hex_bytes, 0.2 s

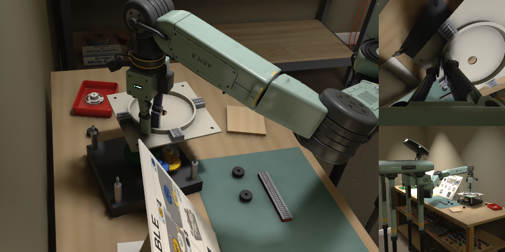R -44 564 694, 1 100 1, 37 -1 93, 7. Base. Camera 703, 5 63 78, 100 -7 0

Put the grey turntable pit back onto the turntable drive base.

81D5D47FD8148067BFFFF800800800
